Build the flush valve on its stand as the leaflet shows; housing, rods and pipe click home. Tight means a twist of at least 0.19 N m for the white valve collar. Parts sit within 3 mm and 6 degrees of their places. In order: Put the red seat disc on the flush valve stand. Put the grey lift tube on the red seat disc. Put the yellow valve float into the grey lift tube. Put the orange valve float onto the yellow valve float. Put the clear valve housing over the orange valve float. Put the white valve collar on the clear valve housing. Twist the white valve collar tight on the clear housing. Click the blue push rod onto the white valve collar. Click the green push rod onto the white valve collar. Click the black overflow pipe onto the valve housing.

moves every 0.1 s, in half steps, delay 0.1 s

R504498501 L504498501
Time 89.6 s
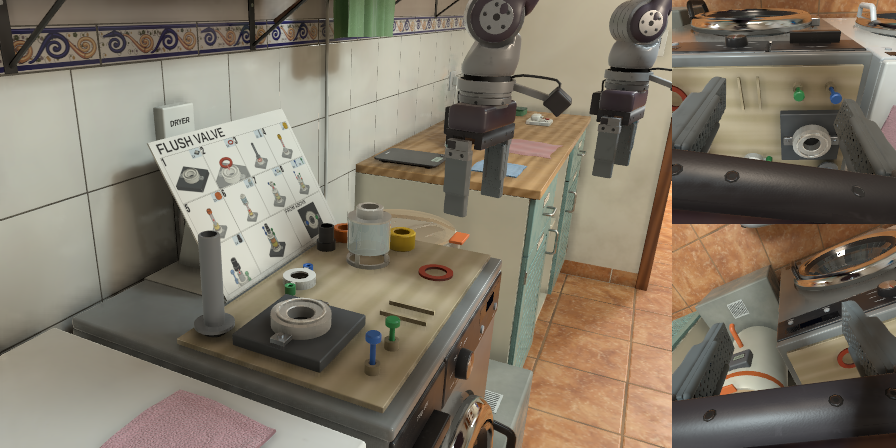C521 R616566488500600500436499423094e653449491 L547565433501600500436501423094e589452428

R502492502 L504492501
R502480500e500482500 L502480502e500482500
R504468499e498468498 L502466500e498468500
R504466499e496466499 L502464500e496466501
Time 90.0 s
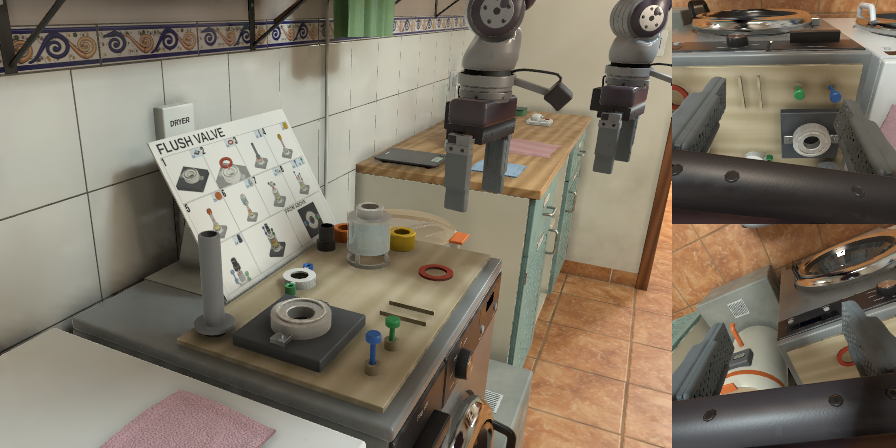C521 R616562488500600500436499423094e653446491 L547561433501600500436501423094e589448428

R504478501e498478500 L504478499e498478500
hold
R502498502
hold
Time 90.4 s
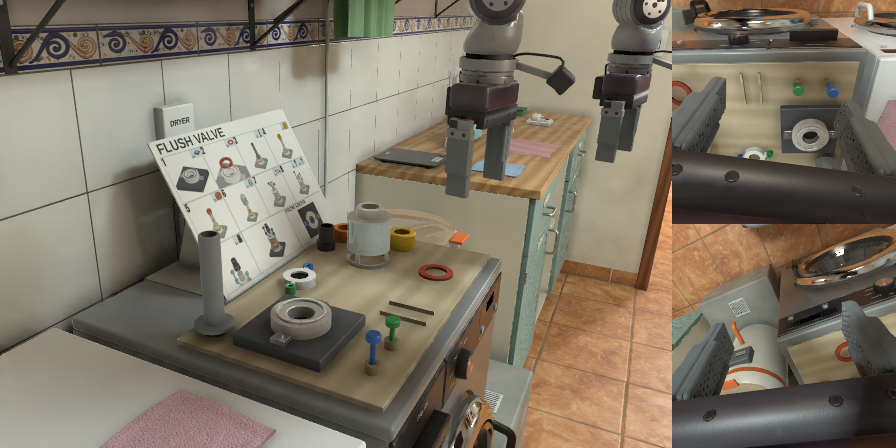C521 R616560488500600500436500423094e653443491 L547559433501600500436501423094e589446428

hold
hold
B501502501
B503508502
B506517505
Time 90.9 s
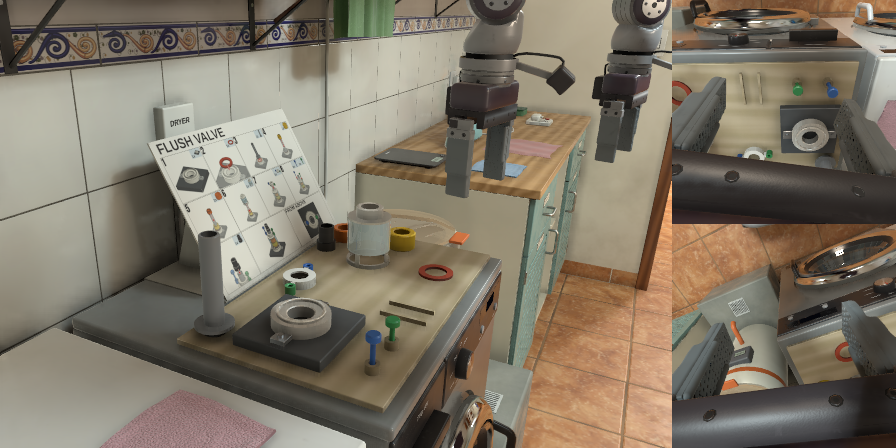C521 R615560488499600499436499423094e651443490 L547558433501600500437500423094e588446427

B509526508
B511535510
B514543512
B516550515
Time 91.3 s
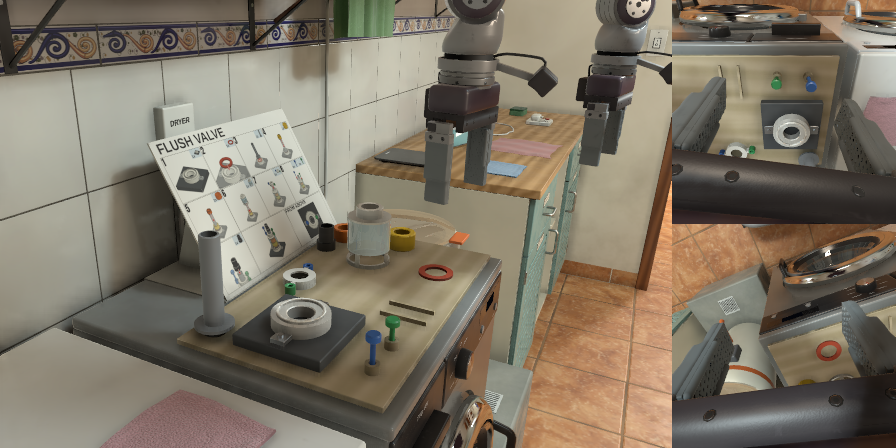C521 R602560478499600499438499421094e638443482 L535558421501600500439500421094e576446417

B518555517
B520560518
B521563519
B521565519
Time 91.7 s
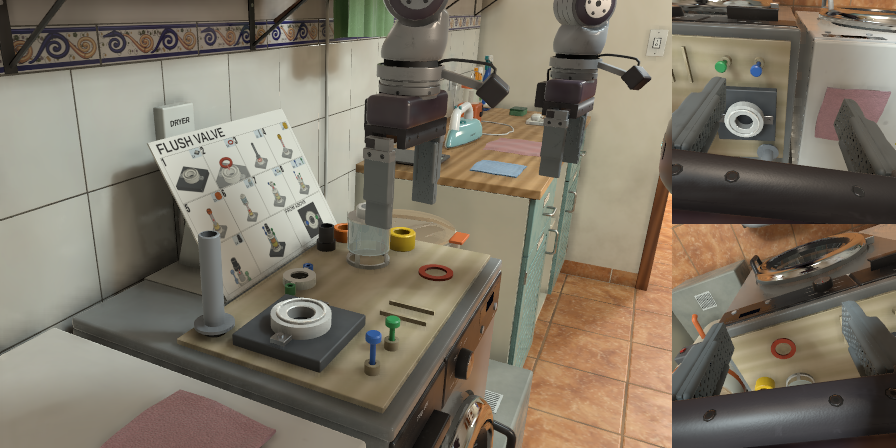C521 R578560460500600499443499418094e615443466 L514558400501600500443500418094e556446398

B521566520
B522566520
B521564519
B520561518
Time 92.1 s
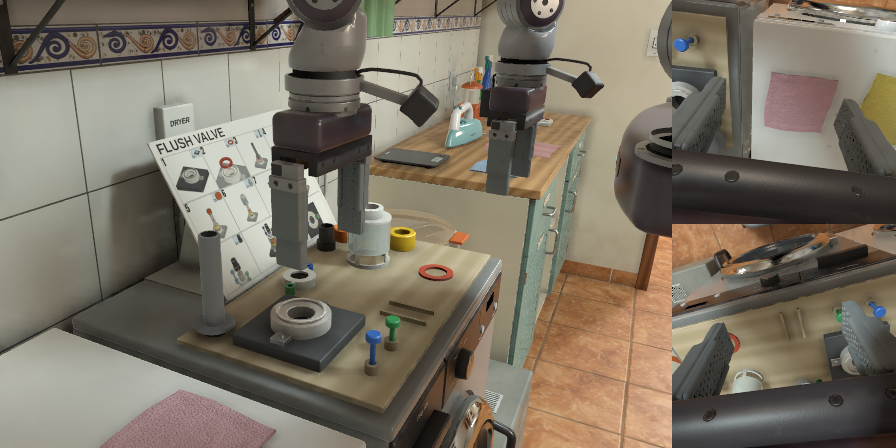C521 R553560438500600500447500415094e590443447 L493559374501600500448501415094e535446375

B518556516
B517550515
B515543513
B512536511
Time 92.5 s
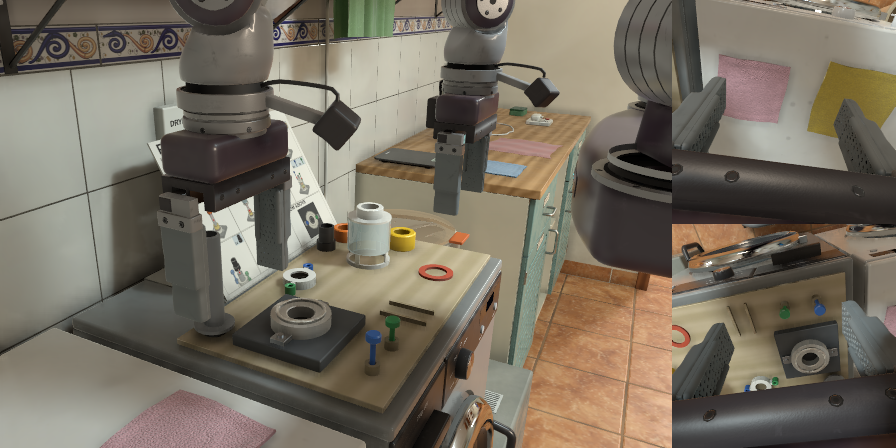C521 R535560420500600500451500413094e571443431 L477559354501600500451501413094e520445357

B509527508
B506518505
B503509503
hold
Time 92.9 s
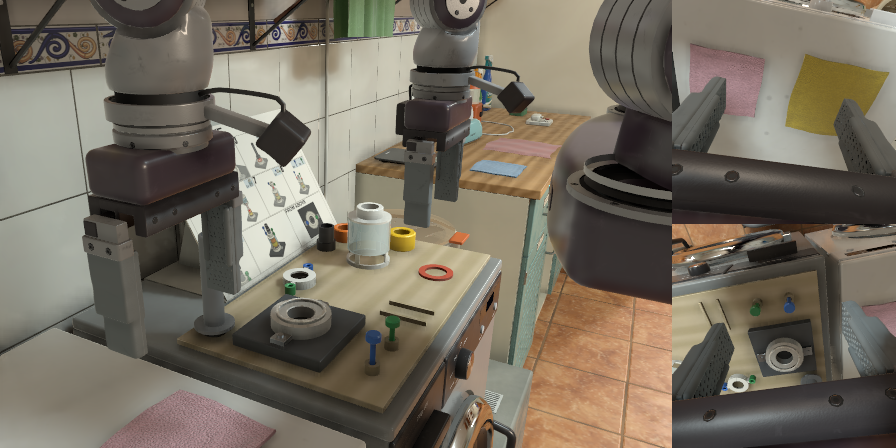C521 R528560413500600500453500412094e564443424 L471559346501600500453501412094e514445349

hold
hold
hold
hold
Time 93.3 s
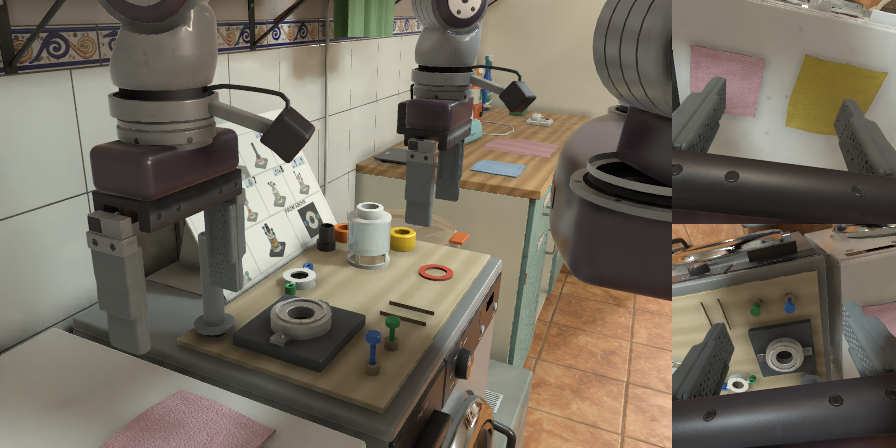C521 R528560414500600499453499412094e564443424 L472558346501600500453501412094e514446349

R506514524500500500490
R516530552502500500500
R524544576502502500500
R526550590500504500500
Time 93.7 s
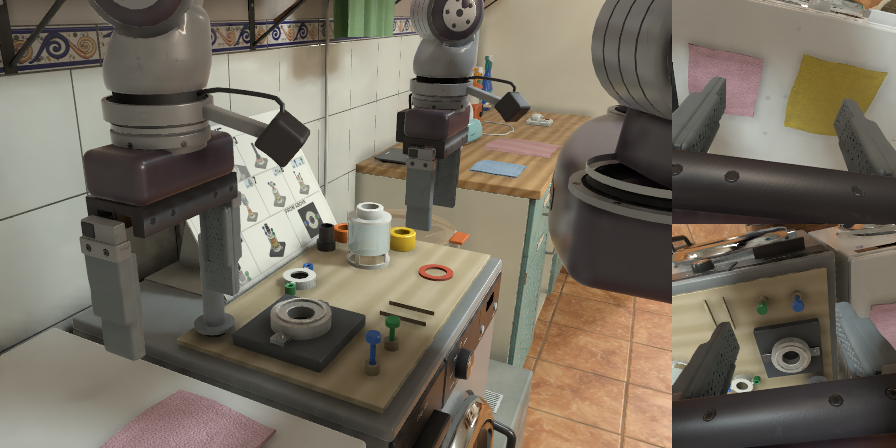C521 R530565423500600500452500412084e561445428 L472559346501600500453501412094e514446349

R526554594500504500500
R526556594500506500500
R526556594502508500500
R526556594502508500500
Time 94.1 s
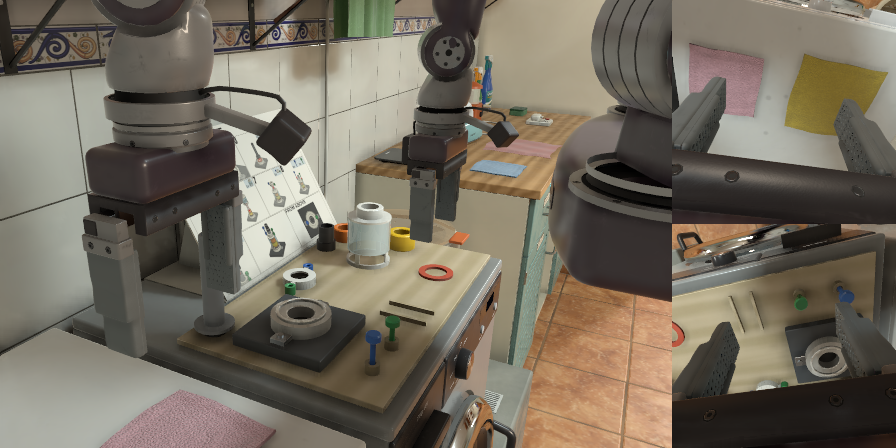C521 R534577442500600499449500414084e553453441 L472559346501600500453501412094e514446349

R526554594502508500500
R526554596502508502500
R526556596500508502500
R522554596500508500500
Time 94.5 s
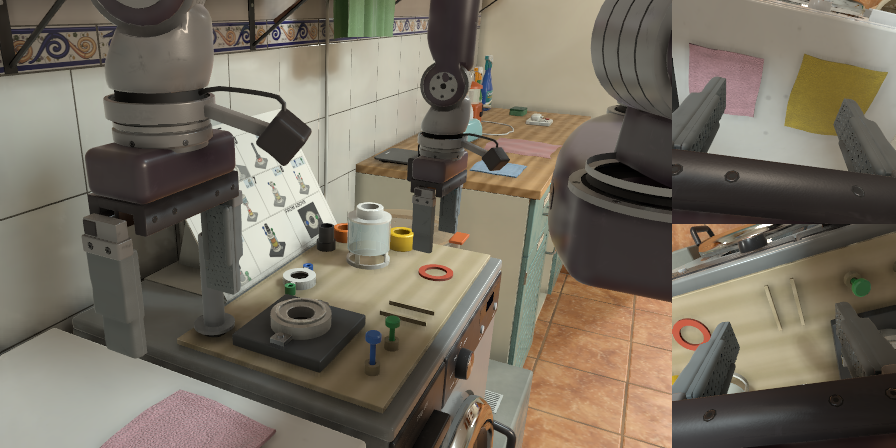C521 R540590462500600500444500417084e548463459 L472559346501600500453501412094e514446349

R518552596500506500500
R518552596502504502500
R518552596 L504498500
R518550598502500500500
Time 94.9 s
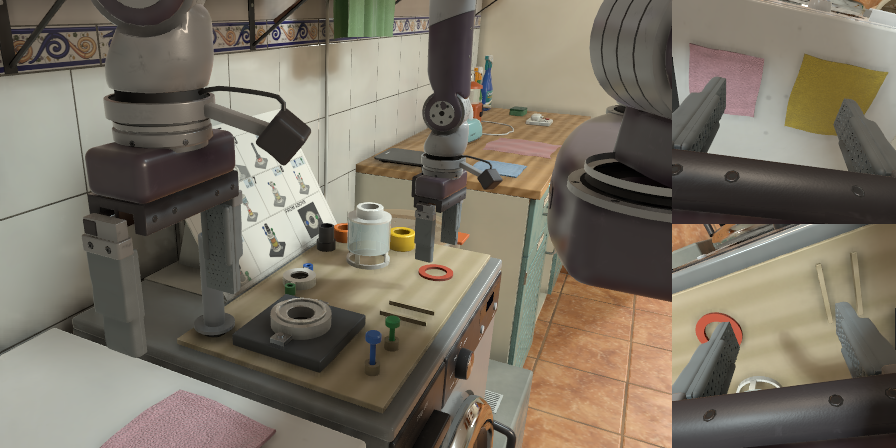C521 R544602482500600500441500419084e551475477 L472559346501600500453501412094e514446349

R518550596502498500500
R516548588
R512538570e526544544 Le498500498
R508526548e520532526
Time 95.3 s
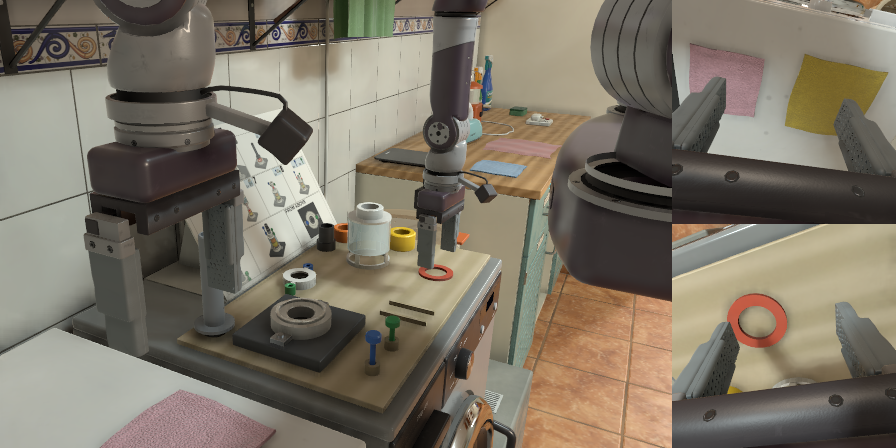C521 R548612499500600500442500418084e555486490 L472558347501600500453501412094e514446349

R502510526500498500500e514518510
hold
hold
R502498500
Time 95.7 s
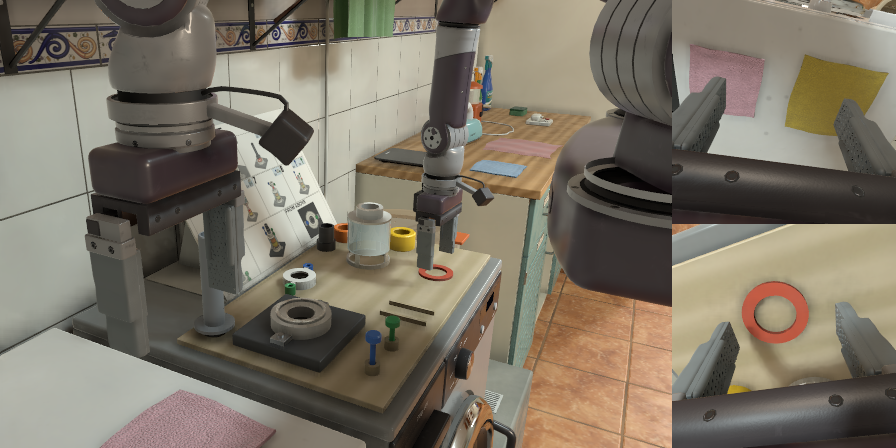C521 R548614502501600500443500418084e557488492 L472558346501600500453501412094e515446349

R502502502
R504518508
R508532512
R508536508
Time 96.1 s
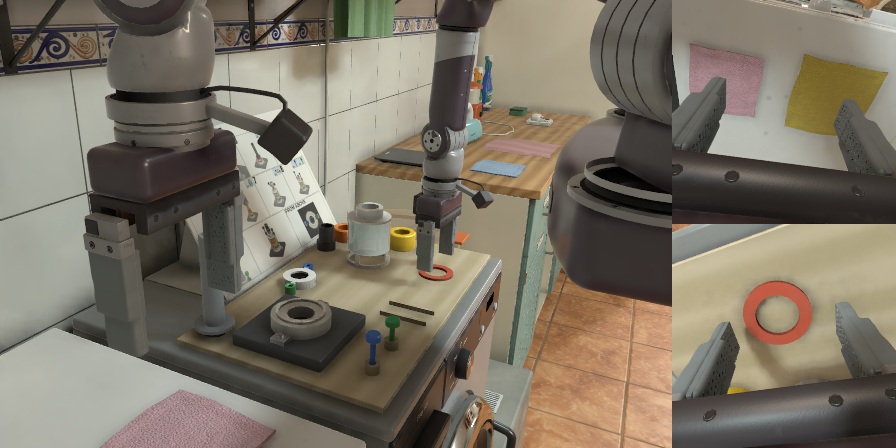C521 R549618504501600500443500418084e557492493 L472559346501600500453501412094e515446349

R504530504
R502516500
hold
hold
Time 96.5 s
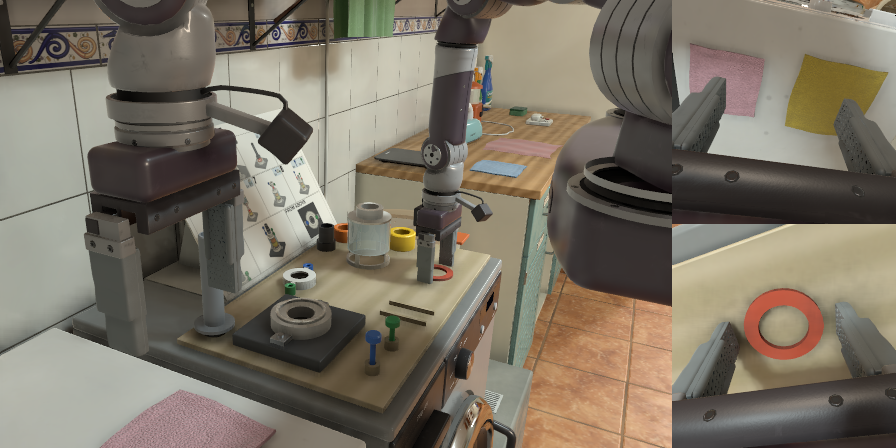C521 R549622504501600500443500418084e557496494 L472559347501600500453501412094e515446349

R502498498500500502471
hold
hold
hold
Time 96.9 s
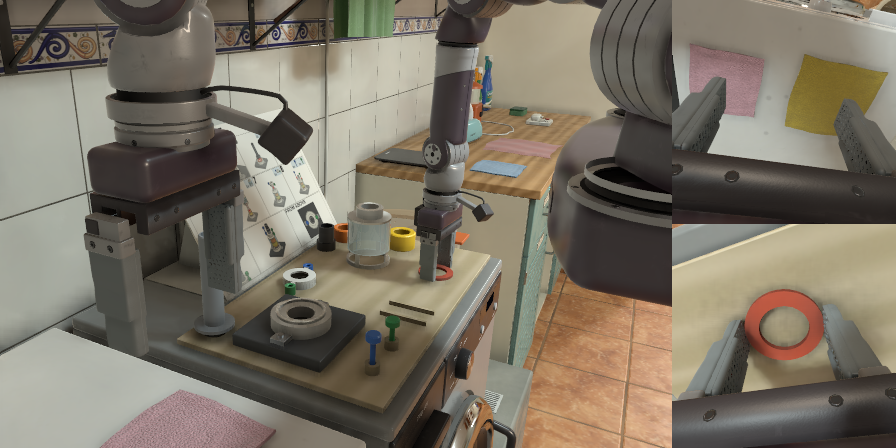C521 R549622504500600500443500418064e557495494 L472559346501600500453501412094e515446349

hold
R500498500500500500500
hold
hold
hold
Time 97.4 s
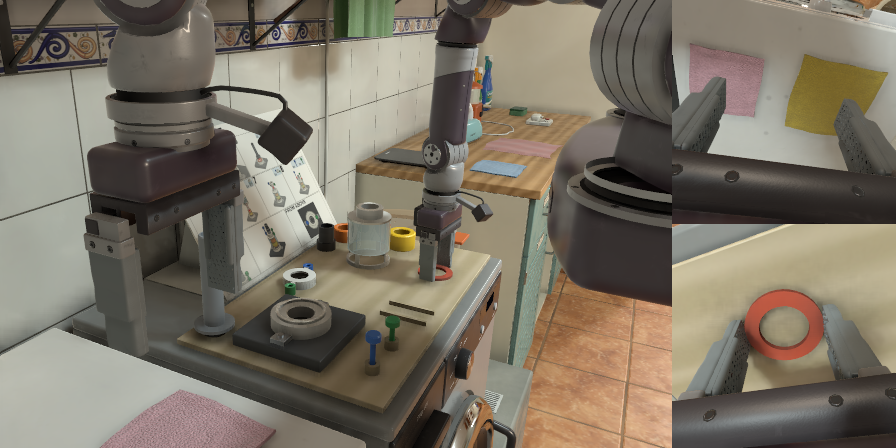C521 R549622504500600500443500418064e557496494 L472559346501600500453501412094e515446349

hold
hold
R504498498
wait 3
R498476496
R490458490500496500500
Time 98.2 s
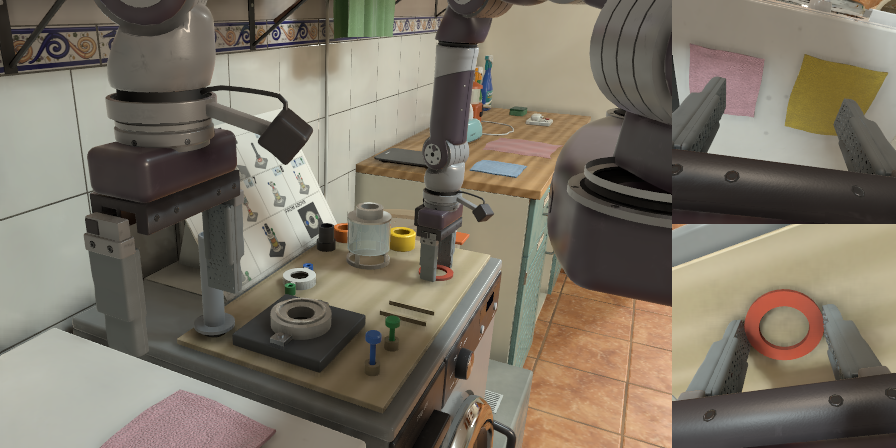C521 R549621504500600500443500418064e557494494 L472559346501600500453501412094e515446349

R466456468500488500500
R444468444500482500500
R428476430500478500500
R422482424500476500500
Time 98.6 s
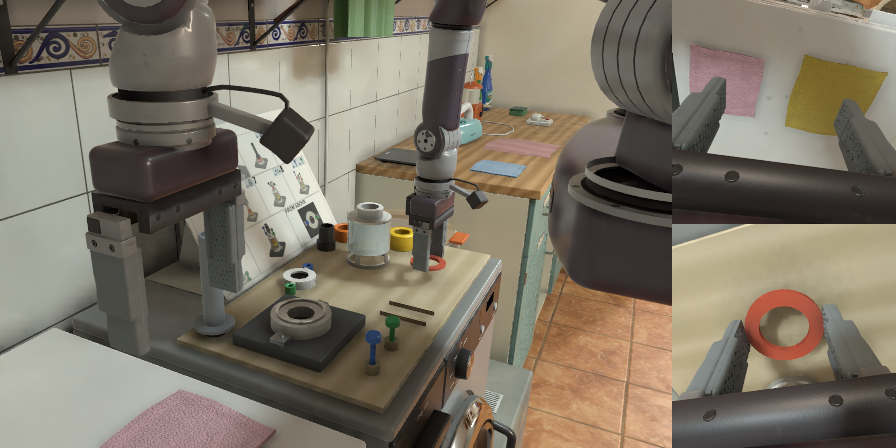C521 R541613496500600501450501413064e549487484 L472558346501600500453500412094e515446349

R420484424500474500500
R422484424498476500500
R422484424498478502500
R420484424498478502500
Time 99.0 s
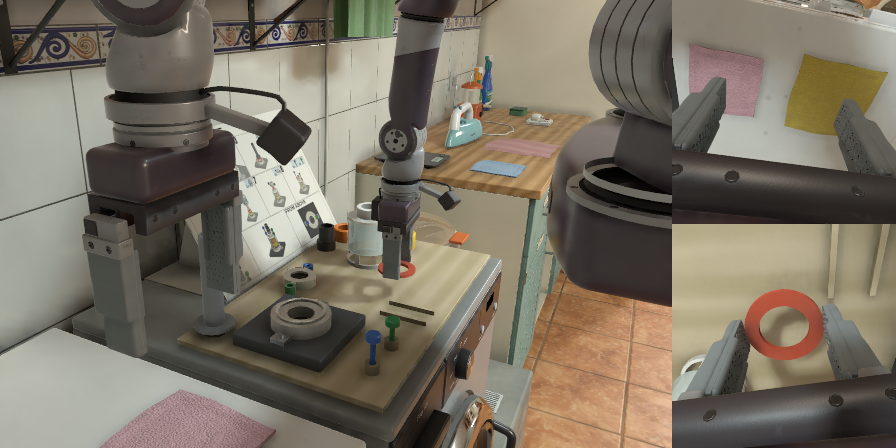C521 R524610480501600501466501406064e539485469 L472559346501600500453500412094e515446349

R420486424498478500500
R420486424498480500500
R418488424500484502500
R418490424500486502500
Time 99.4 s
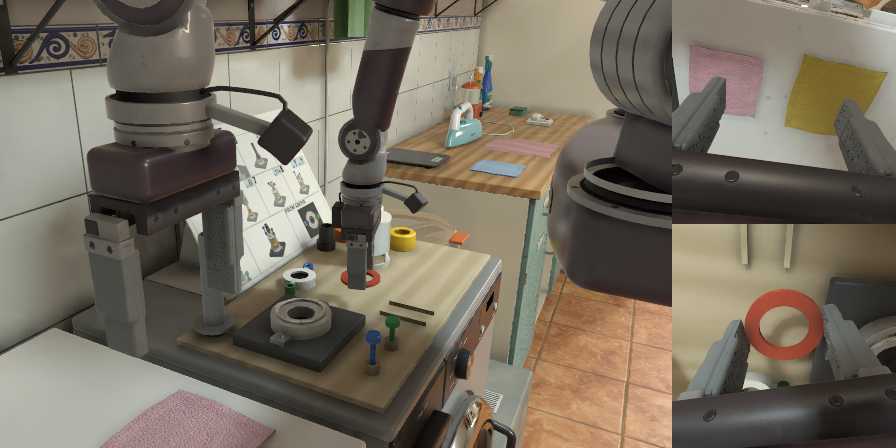C521 R507607464501600501480501402064e533486454 L472559346501600500453500412094e515446349

R422494426498486502500
R428496432498488502500
R444500448498492502500
R462500466500494502500
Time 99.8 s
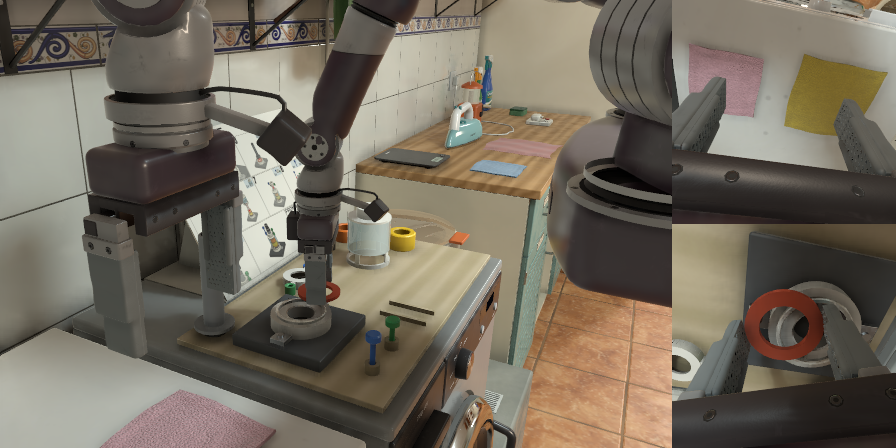C521 R491606449500600501489501401064e528491444 L472559346501600500453501412094e515446349

R482500482
hold
hold
hold
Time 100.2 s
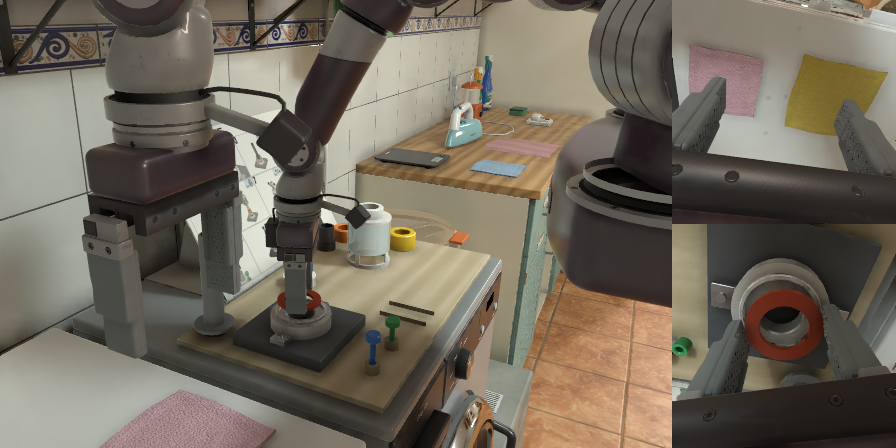C521 R487607446500600501491501400064e528492442 L472559346501600500453501412094e515446349

hold
hold
R502498502
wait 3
R504500504
R506504506
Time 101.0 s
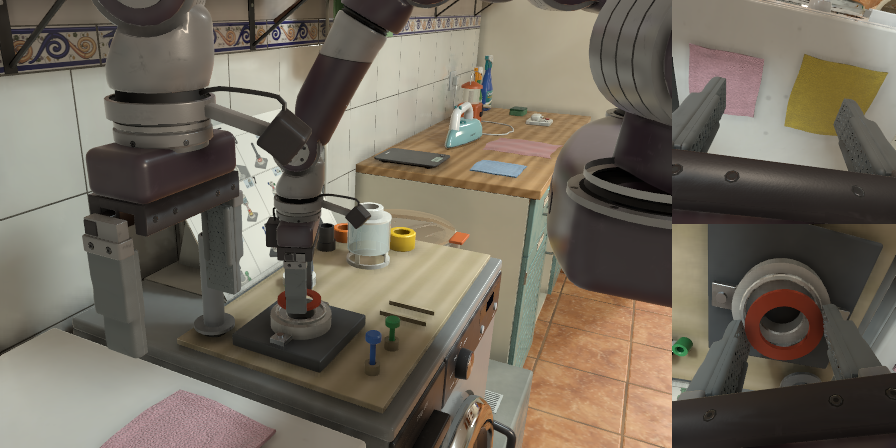C521 R487607446500600501491501400064e528492442 L472559346501600500453501412094e515446349

R506510504
R504514502
R502516502
R502516502
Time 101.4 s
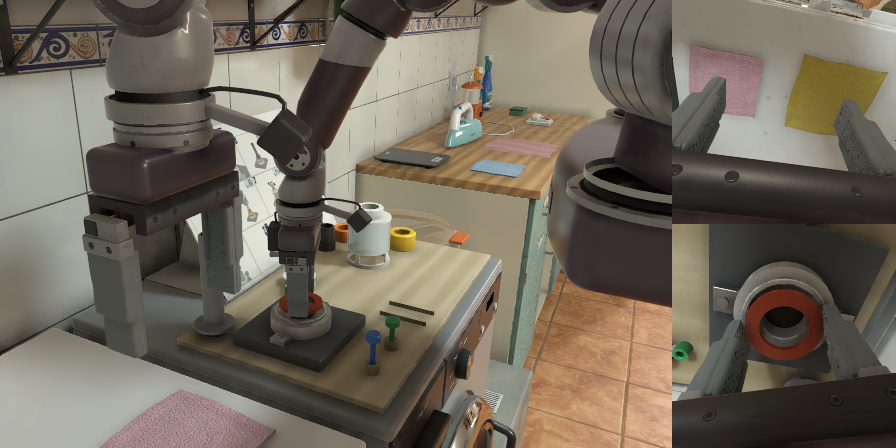C521 R488609447500600501491501400064e527495443 L472559346501600500453501412094e515446349

hold
hold
hold
hold
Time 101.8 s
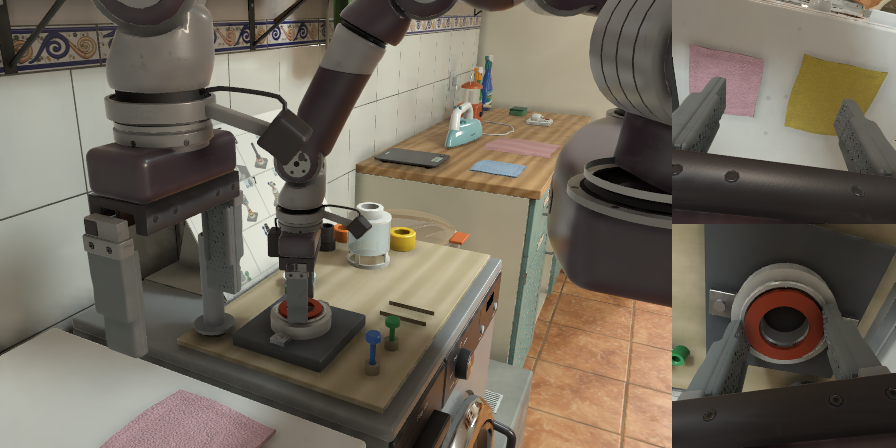C521 R488611447499600500491500400064e527496443 L472559346501600500453501412094e515446349

R502502500500500498510
R502502500500500498508
R504502500500500500500
hold
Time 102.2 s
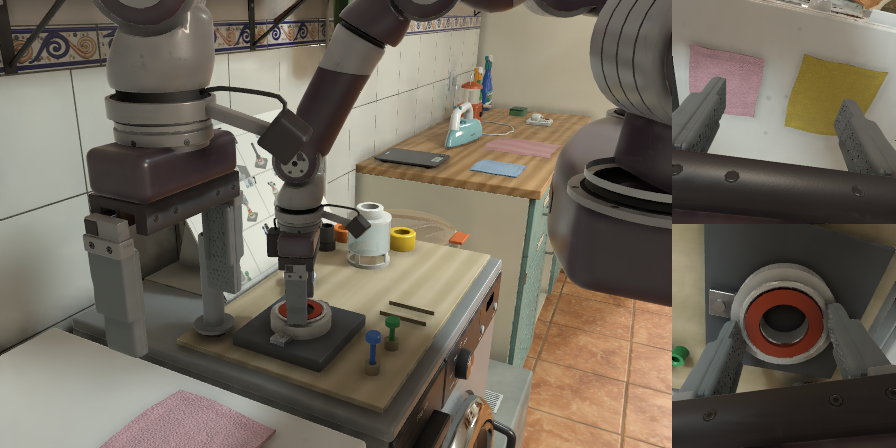C521 R488611447500600500491500400072e527496443 L472559346501600500453501412094e515446349

hold
hold
R498480502
R490460502500500502486
R466444502502500506500
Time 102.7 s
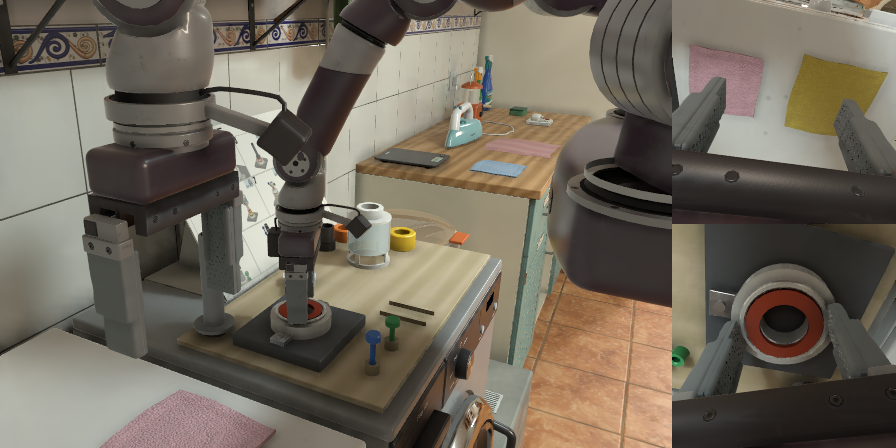C521 R487608447500600500491500400072e528493443 L472559346501600500453501412094e515446349

R444438504502500508500
R428436506502500510500
R424436506500500512500
R424438506500500512500
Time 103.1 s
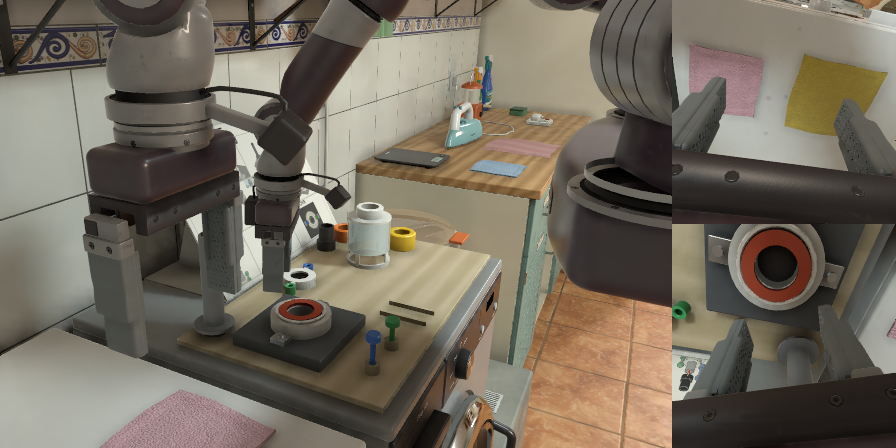C521 R475596447494600501491501400058e528489442 L472559346501600500453501412094e515446349

R426438506502500512500
R430440506502500510500
R436446504500500510500
R452460504500500508500
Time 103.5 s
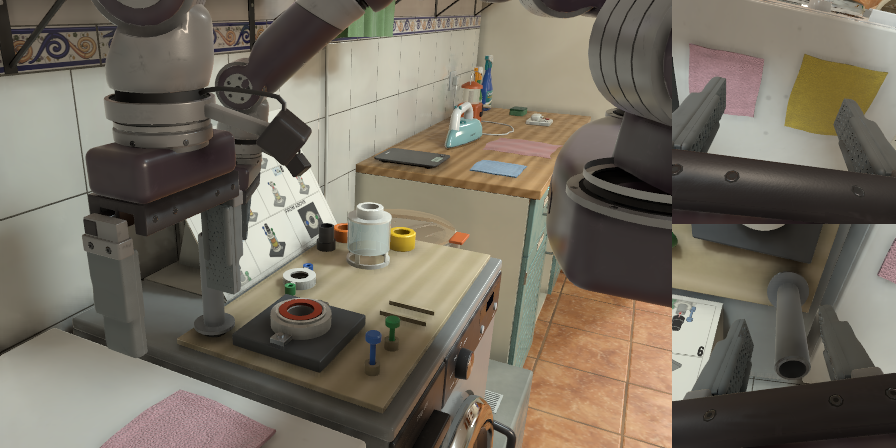C521 R459583448486599502491500400058e527491442 L472559346501600500453501412094e515446349

R468474504500500506500
R486486502500500504500
hold
R502496500
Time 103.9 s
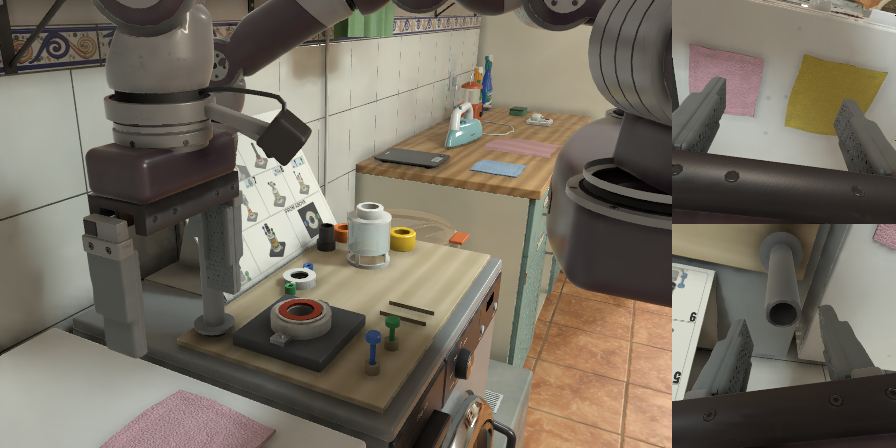C521 R453579449483599501491500400058e526493442 L472559346501600500453501412094e515446349

hold
hold
R504524500
R504550500
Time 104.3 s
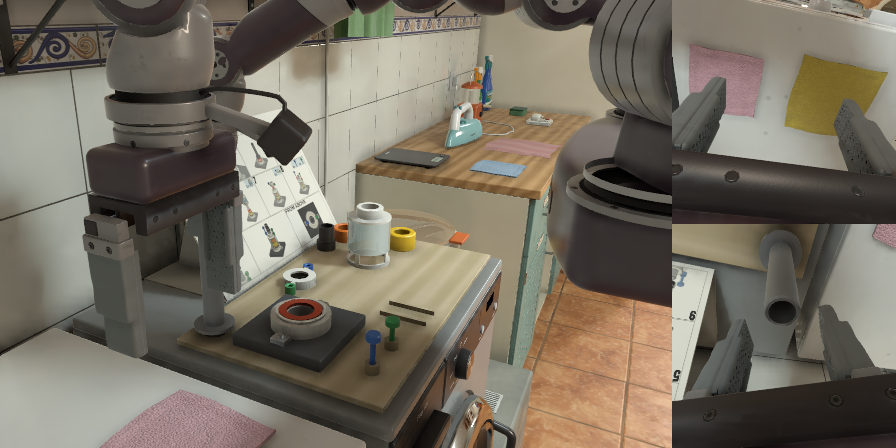C521 R453579449483599502491500400058e526495442 L472559346501600500453501412094e515446349

R504562502
R504558502
R504546500
R504532500
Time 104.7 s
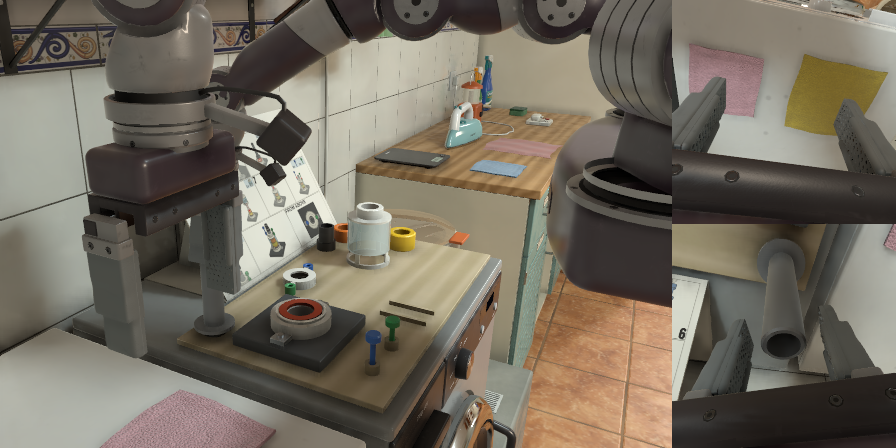C521 R453592449483599501491500400058e525505442 L472559346501600500453501412094e515446349

R504514500
hold
hold
R504498502500500502460
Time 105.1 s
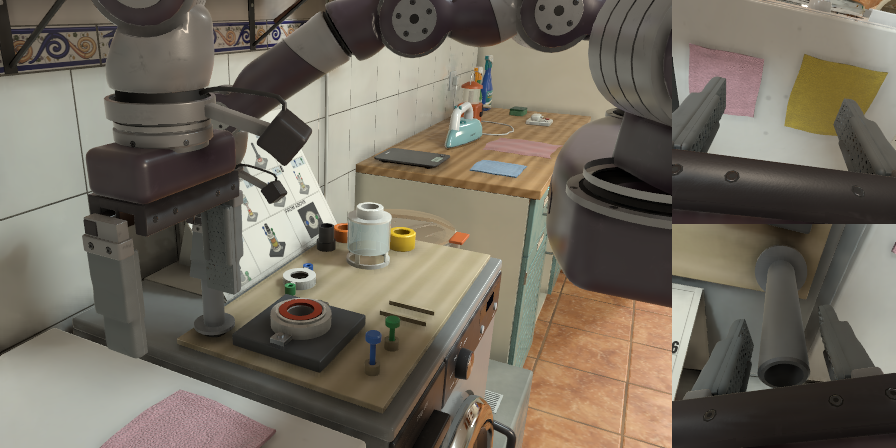C521 R453595449483599502491500400058e525506442 L472559346501600500453501412094e515446349

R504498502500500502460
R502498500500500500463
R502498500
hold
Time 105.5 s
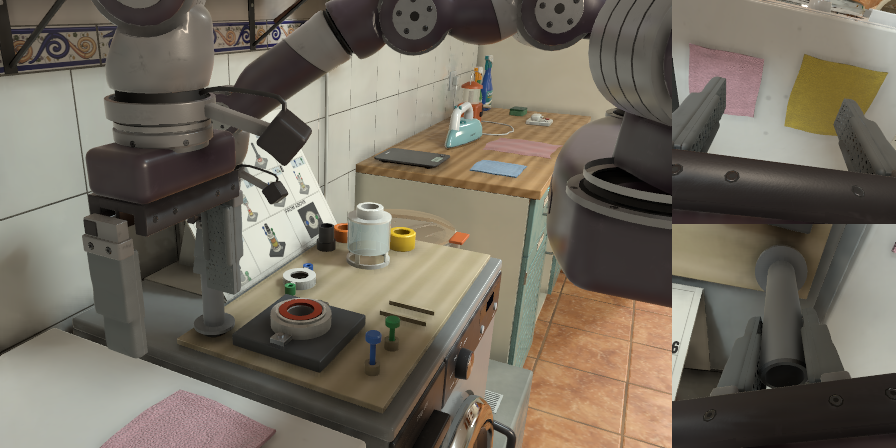C521 R453595449483599502491500400031e525506442 L472559346501600500453501412094e515446349

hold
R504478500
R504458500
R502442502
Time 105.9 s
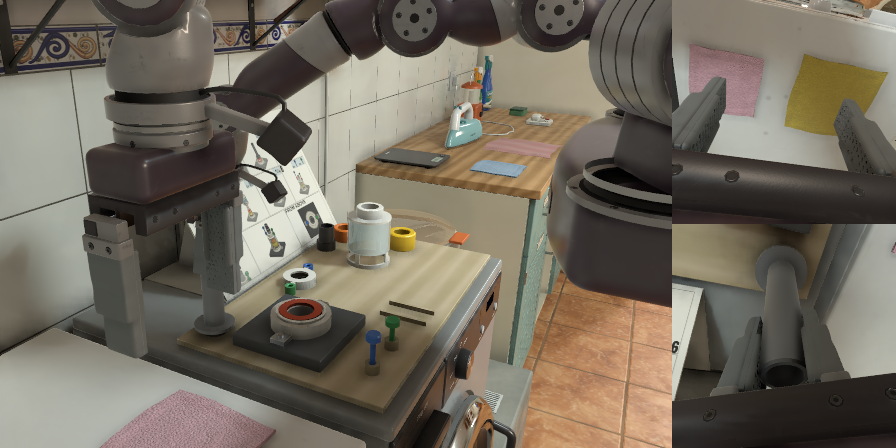C521 R453592449482598502491500400032e525502442 L472559346501600500453501412094e515446349

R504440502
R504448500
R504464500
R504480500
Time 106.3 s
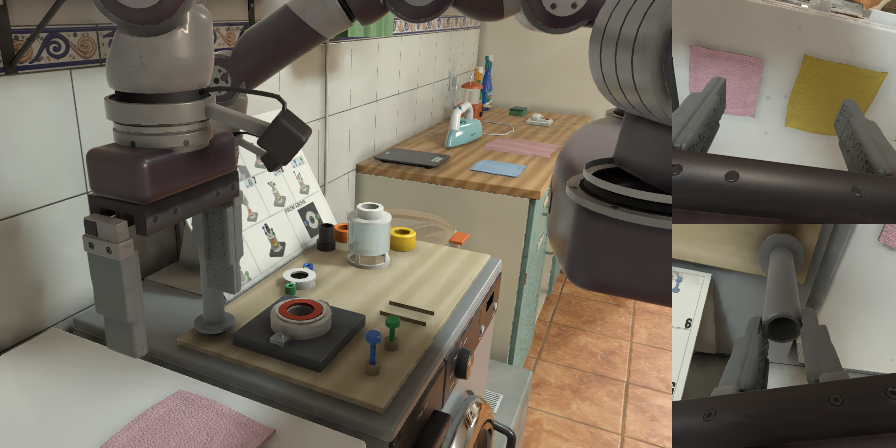C521 R453582449483598502491500400030e526495442 L472559346501600500453501412094e515446349

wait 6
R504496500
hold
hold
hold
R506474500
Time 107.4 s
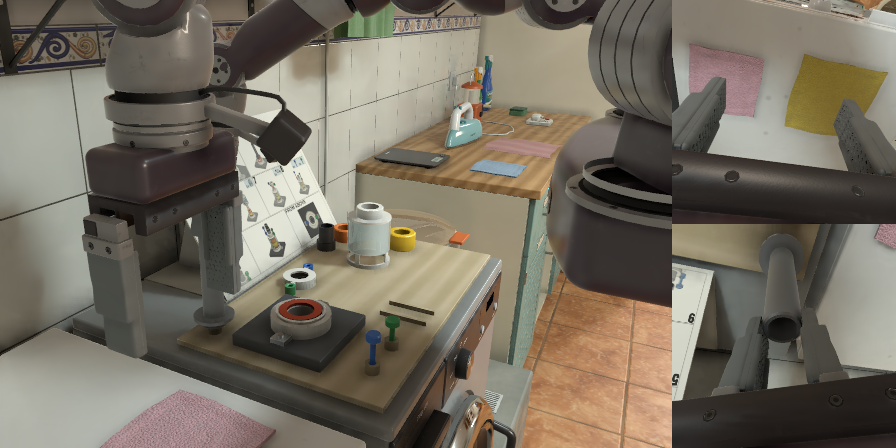C521 R453580449483598502491500400030e526494442 L472559346501600500453501412094e515446349

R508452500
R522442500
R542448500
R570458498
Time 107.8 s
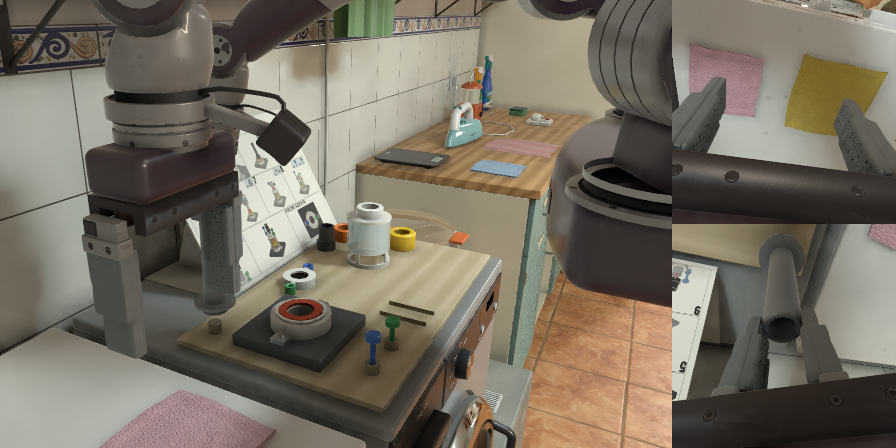C521 R455571448482598502491500400030e529482442 L472559346501600500453501412094e515446349

R594472496
R606482495
R608488495
R602498495e540442498
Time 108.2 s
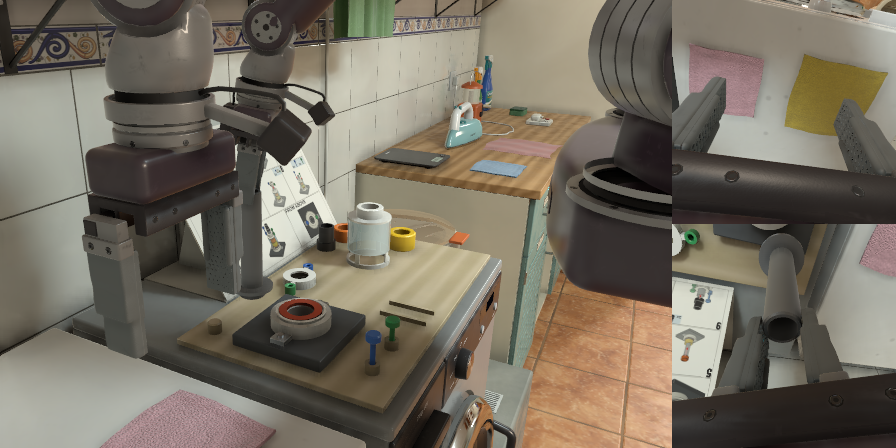C521 R474566448481598502491500400030e540464442 L472559346501600500453501412094e515446349

R594508496e532458500
R570514498e520476500
R546516498e510492500
R524508500e502498500
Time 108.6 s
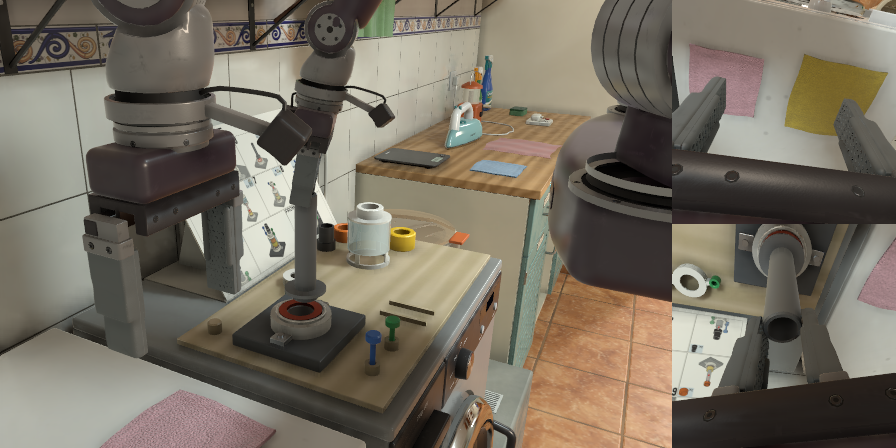C521 R490568447482598502491500400030e545458441 L472559346501600500453501412094e514445349

Re500500500
hold
hold
R488498502
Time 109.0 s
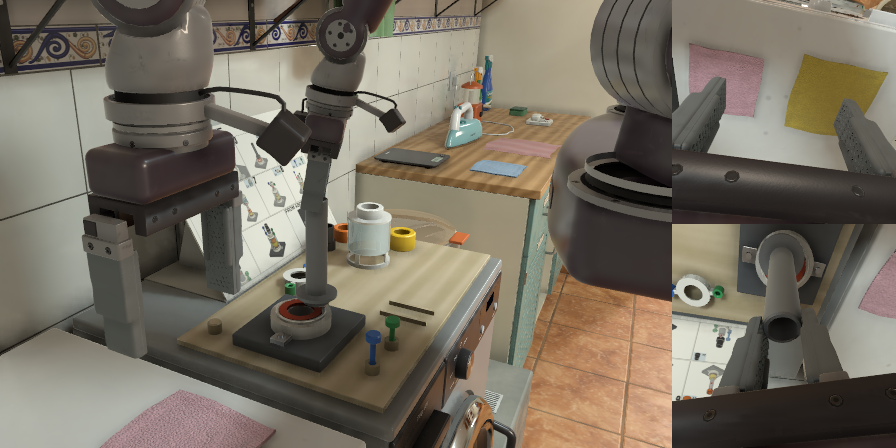C521 R492569447483599502491500400030e545458441 L472559346501600500453501412094e514445349

R476498502
R472498502
R478500502
R488506502
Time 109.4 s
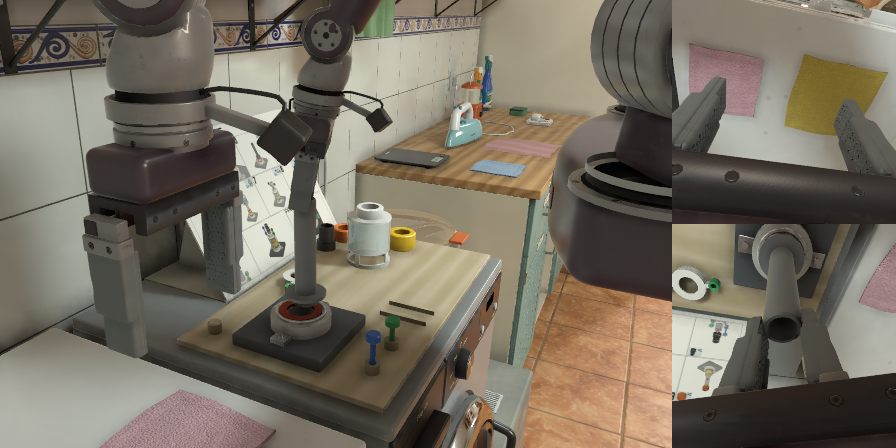C521 R486569447483599502491500400030e542460441 L472559346501600500453501412094e514445349

R500514502
R504516502
R504518502
R502518500
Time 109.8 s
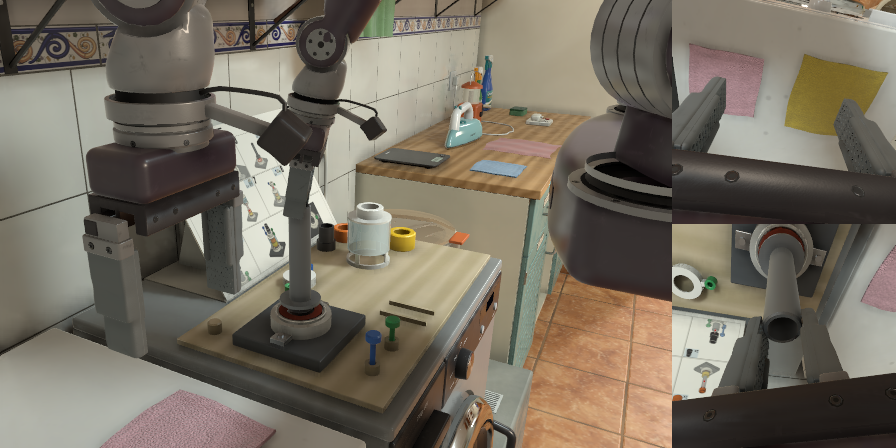C521 R486573447483598502491500400030e540463442 L472559346501600500453501412094e514445349

R502516500
R502508500
hold
hold
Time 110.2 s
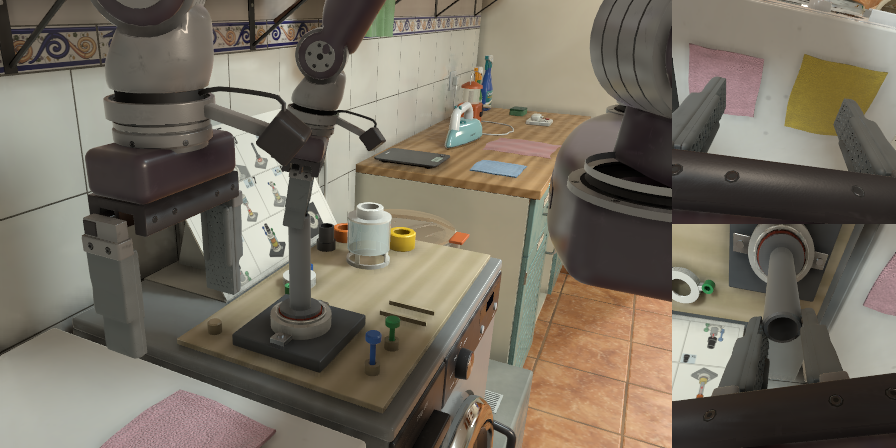C521 R486576447483599502491500400030e539465442 L472559346501600500453501412094e514445349

R504498502500502502518
hold
R504498500500500500500
hold
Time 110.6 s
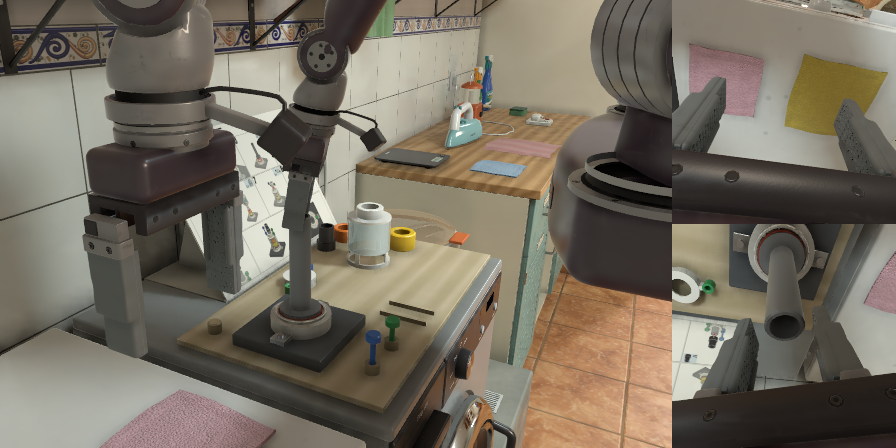C521 R486575447482598502490500400048e540464442 L472559346501600500453501412094e514445349

hold
hold
R504472504
R508448510
R518444528500506508500
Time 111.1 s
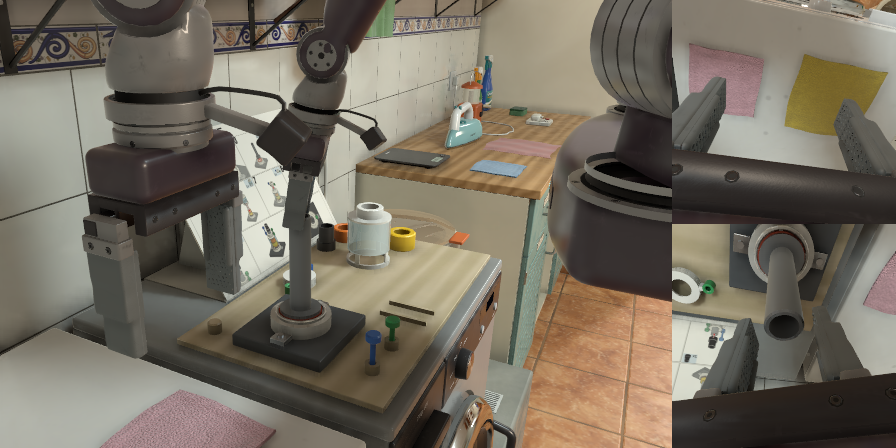C521 R486572448482598502490500400048e542461442 L472559346501600500453501412094e514445349

R530460546502514516532
R542486566504520522500
R550510580504522524500
R552524586506524526500
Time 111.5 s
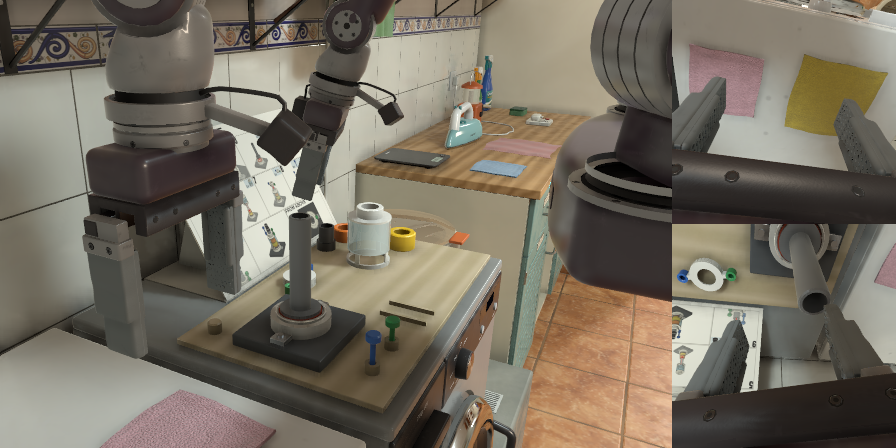C521 R492566458471596506480500402080e550455448 L472559346501600500453501412094e514445349

R552526588508526526500
R554526588508526526500e508512550 Le502500500
R556524590510526524500
R554524588512526524500
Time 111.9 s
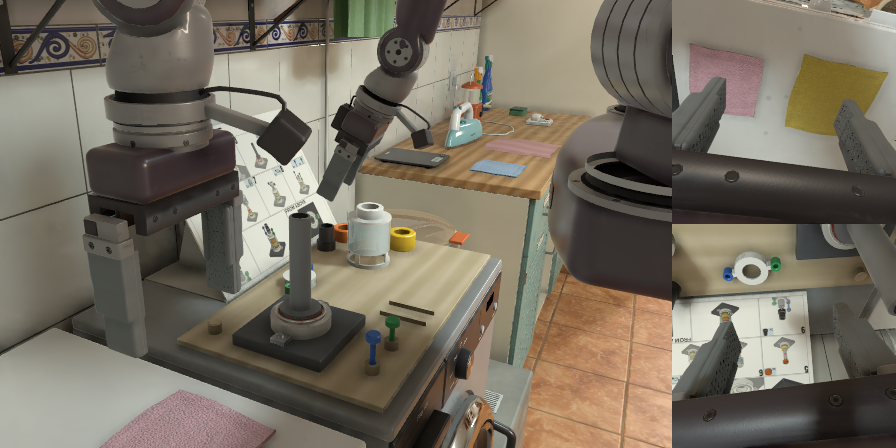C521 R503572476456588517462499407080e552457458 L472559346501600500453501412094e514446349

R554524588514526524500
R554524586514520524500
R554526586514510522500
R554526586512500520500
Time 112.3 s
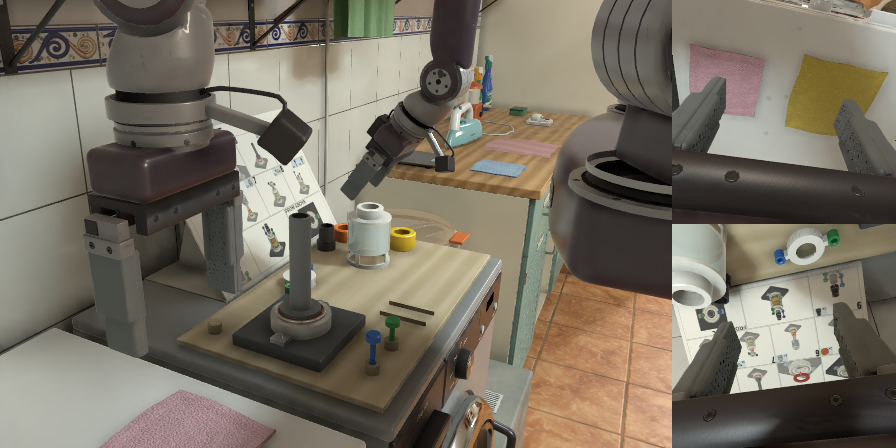C521 R513577495446578532449500414080e556465472 L472559346501600500453501412094e514446349

R556526586508492516500
R556528584504488510500
R558530582502486504500
R558532582502484502500
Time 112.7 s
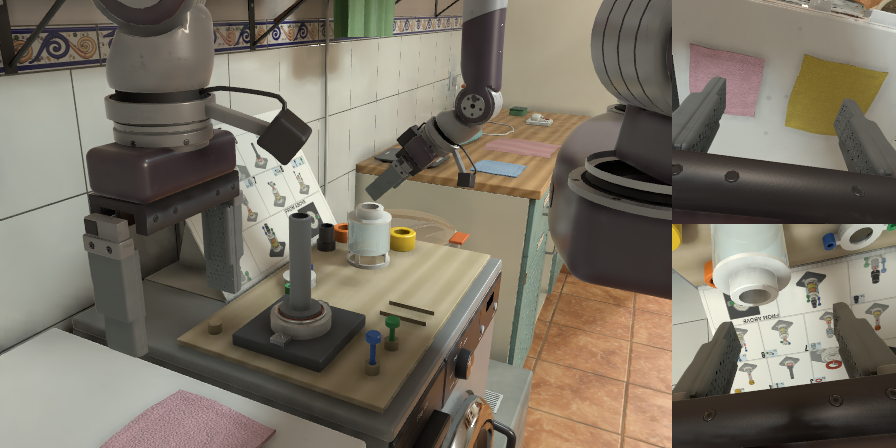C521 R525583513437571532455499411080e568474490 L472559346501600500453501412094e514446349

R556534580502482500500
R552548572500478500500
R544562560500472500500
R532574540500468500500
